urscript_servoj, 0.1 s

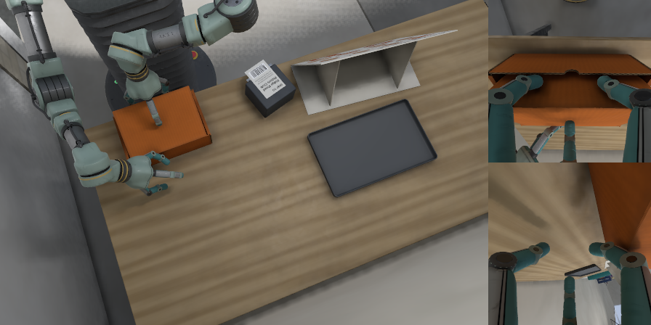R joints 51 11 -22 62 95 -107 -66, 636 -73 871, 12 63 -77, -52 69 49, 65, tips 0 -41 147, 35 20 146, -35 20 147. L joints 90 7 -102 108 102 -97 73, 438 -45 910, 23 -1 -97, -48 87 -12, 90, tips 0 53 147, 46 -24 147, -47 -27 146. Torso joints 382. Base. Camera 952 4 1956, -24 12 -96, 38 92 2
servoj([0.8830, 0.1963, -0.3878, 1.0807, 1.6571, -1.8662, -1.1541]) # right
rq_move(138) # right
set_thumb([0.000, -0.041, 0.147]) # right
set_index([0.035, 0.020, 0.146]) # right
set_middle([-0.035, 0.020, 0.147]) # right
servoj([1.5737, 0.1159, -1.7867, 1.8850, 1.7867, -1.6877, 1.2722]) # left
rq_move(93) # left
set_thumb([0.000, 0.053, 0.147]) # left
set_index([0.046, -0.024, 0.147]) # left
set_middle([-0.047, -0.027, 0.146]) # left
set_torso([0.382])
set_base([0.000, 0.000, 0.0000])

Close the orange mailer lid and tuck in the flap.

servoj([0.8782, 0.1973, -0.3867, 1.0881, 1.6539, -1.8625, -1.1547]) # right
rq_move(132) # right
set_index([0.039, 0.022, 0.147]) # right
servoj([1.5705, 0.1163, -1.7752, 1.8485, 1.8649, -1.6826, 1.2177]) # left
rq_move(94) # left
set_thumb([0.000, 0.054, 0.147]) # left
set_index([0.045, -0.026, 0.147]) # left
set_middle([-0.045, -0.026, 0.147]) # left
set_base([0.000, 0.000, 0.0003])
